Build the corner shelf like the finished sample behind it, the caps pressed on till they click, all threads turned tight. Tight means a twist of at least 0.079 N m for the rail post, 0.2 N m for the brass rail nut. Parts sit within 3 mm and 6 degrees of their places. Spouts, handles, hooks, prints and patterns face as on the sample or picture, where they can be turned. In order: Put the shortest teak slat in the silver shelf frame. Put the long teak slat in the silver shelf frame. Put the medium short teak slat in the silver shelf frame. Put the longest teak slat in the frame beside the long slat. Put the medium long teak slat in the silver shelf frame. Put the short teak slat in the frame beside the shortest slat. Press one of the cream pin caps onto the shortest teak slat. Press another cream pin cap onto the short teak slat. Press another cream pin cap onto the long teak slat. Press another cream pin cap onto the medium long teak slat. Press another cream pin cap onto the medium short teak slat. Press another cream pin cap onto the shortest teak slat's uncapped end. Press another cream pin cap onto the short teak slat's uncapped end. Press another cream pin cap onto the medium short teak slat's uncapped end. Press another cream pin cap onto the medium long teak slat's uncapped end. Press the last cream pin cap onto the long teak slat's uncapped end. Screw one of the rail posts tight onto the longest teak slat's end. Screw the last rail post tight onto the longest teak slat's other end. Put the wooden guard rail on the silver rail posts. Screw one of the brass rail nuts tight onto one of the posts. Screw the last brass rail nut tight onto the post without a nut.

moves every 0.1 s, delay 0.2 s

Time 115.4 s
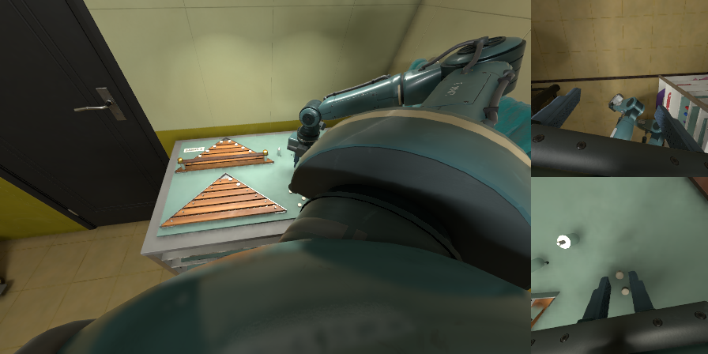C548 R536614370499600499587500451028e589522335 L380563190499600499513501599110e416532129 E449548

hold
R500501500
R500500500500500500472
hold
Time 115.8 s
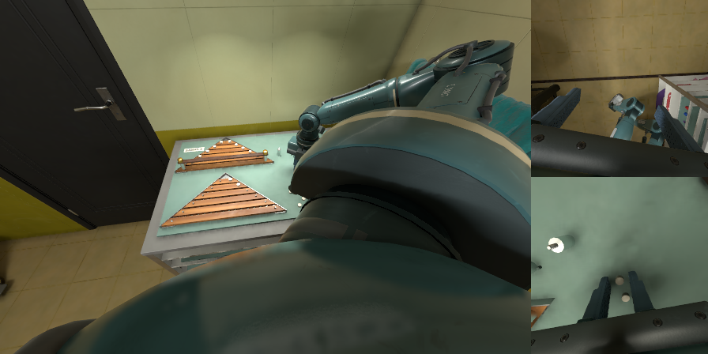C548 R536616370499600499587500451028e589522335 L380563190499600499513501599110e416532129 E449548

hold
hold
hold
hold
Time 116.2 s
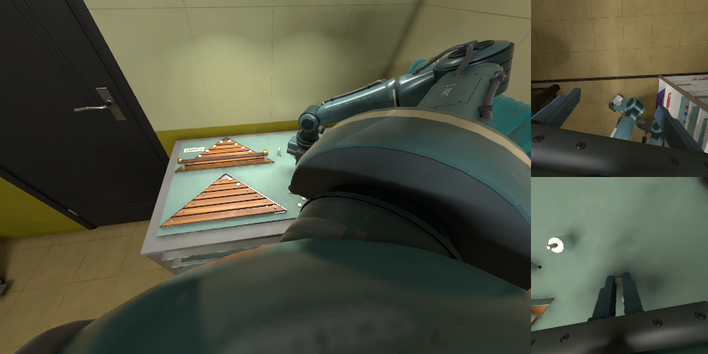C548 R536616370499600499587500451011e589522335 L380563190499600499513501599110e416532129 E449548

hold
hold
hold
hold
